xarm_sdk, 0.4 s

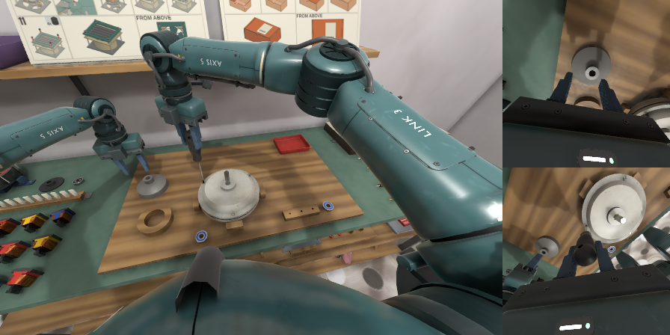R 516 60 243, 0 0 -100, -62 -79 0, 33. L 584 273 120, 1 0 -100, 9 -100 0, 50. Base. Camera 109 -18 518, 70 -16 -70, -22 -98 0
right.set_servo_cartesian([515.6, 59.7, 243.4, 179.9, -0.1, -38.3])
right.set_gripper_position(255)
left.set_servo_cartesian([583.8, 272.7, 119.6, 179.7, -0.5, 5.1])
left.set_gripper_position(386)
base.move(0.0, 0.0, 0.0)

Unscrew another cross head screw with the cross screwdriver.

right.set_servo_cartesian([516.1, 61.5, 241.4, 179.9, -0.1, 13.3])
right.set_gripper_position(182)
left.set_servo_cartesian([584.3, 272.5, 119.5, 179.7, -0.5, 5.1])
